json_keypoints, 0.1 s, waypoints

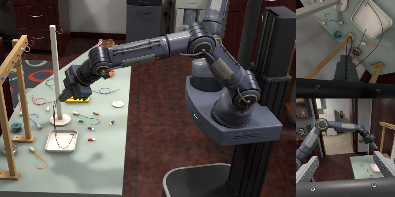R 320 -251 451, 28 96 -7, 96 -28 2, 110. L 719 187 216, 54 -35 -76, -21 82 -53, 1. Camera 713 1367 924, -21 -83 -52, -98 21 5
{"right": {"points": [285.9, -365.4, 459.7, 257.3, -232.3, 449.8, 382.1, -268.8, 453.0]}, "left": {"points": [653.9, 229.3, 307.7, 716.9, 195.7, 210.8, 721.2, 178.7, 221.7]}}

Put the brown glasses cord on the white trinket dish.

{"right": {"points": [285.9, -365.8, 459.4, 257.3, -232.8, 449.3, 382.1, -269.2, 452.7]}, "left": {"points": [665.6, 215.6, 290.2, 726.1, 187.5, 190.0, 723.5, 168.5, 195.7]}}
